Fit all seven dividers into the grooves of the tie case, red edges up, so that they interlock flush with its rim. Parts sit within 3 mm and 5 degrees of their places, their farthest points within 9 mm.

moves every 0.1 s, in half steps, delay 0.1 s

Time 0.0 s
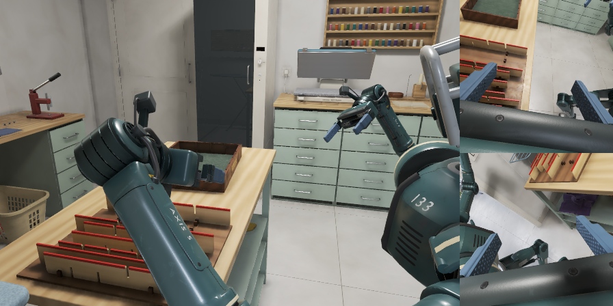C518 R581567490435546440456542579110e658602509 L483553385527545585595500470110e514578305

hold
R500496500 L500496500
R500488500e500488500 L500486500e500488500
R500474500e500474500 L500474500e500474500
R500464500e500464500 L500464500e500464500
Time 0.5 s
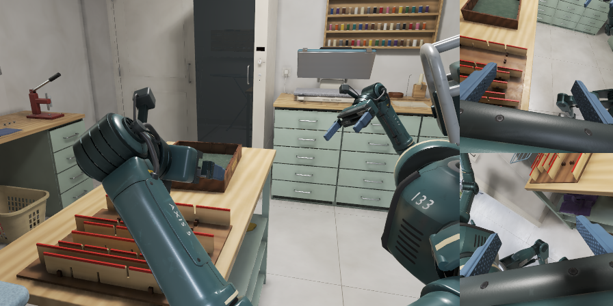C518 R581565490435546440456542579110e658601509 L483551385527545585595500470110e514577305

R500454500e499456503 L500454500e499456503
R500450500e499452503 L500450500e499454503
R500454500e499454503 L500454500e499456503
R500462500e500462500 L500462500e500462500
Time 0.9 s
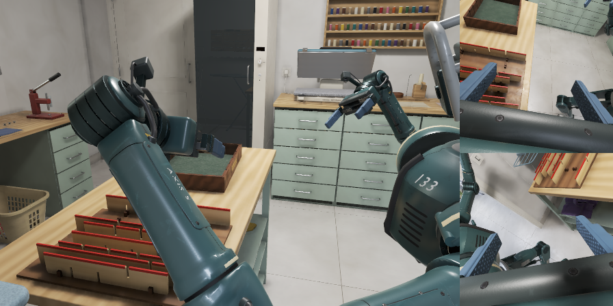C518 R581554490435546440456542579110e658591510 L483540385527545585595500470110e514568305

R500462500e500462500 L500464500e500462500
R500464500e499464498 L500464500e499464498
R500458500e500458500 L500458500e500458500
R500462500e502460499 L500460500e499460498
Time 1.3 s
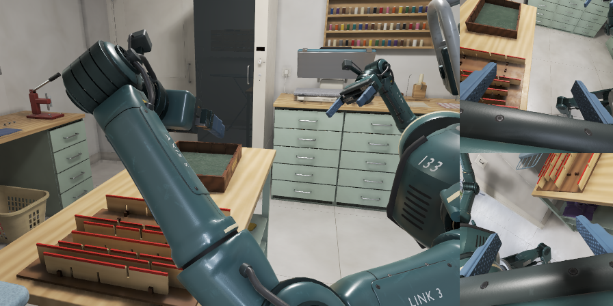C518 R581546490435546440456542579110e657583510 L483532385527545585595500470110e513559305

R500462500e500462500 L500462500e500462500
R500462500e500464500 L500464500e500462500
R500464500e500464500 L500464500e500464500
R500466500e500466500 L500464500e500464500
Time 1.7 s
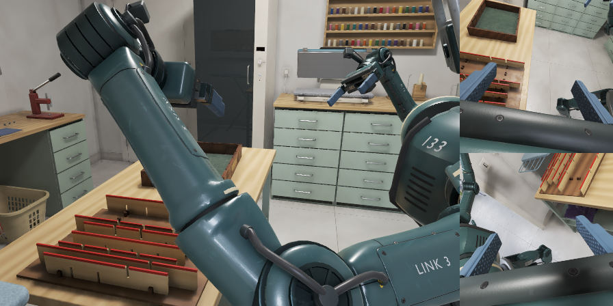C518 R581537490435546440456542579110e658574510 L483524385527545585595500470110e514550305

R500466500e500466500 L500466500e500466500
R500466500e500466500 L500466500e500466500
R500466500e499466498 L500466500e500466500
R500474500e502472495 L500474500e502468495
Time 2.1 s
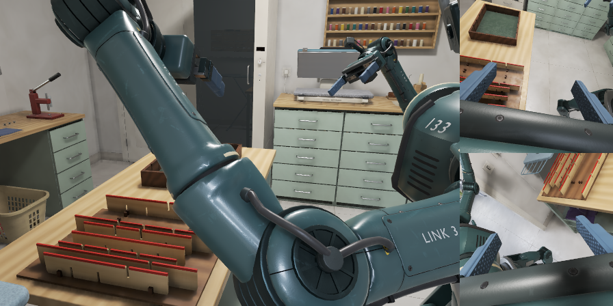C518 R581530490435546440456542579110e658566510 L483516385527545585595500470110e514542305

R500486500e502482495 L500486500e502480495
hold
hold
hold
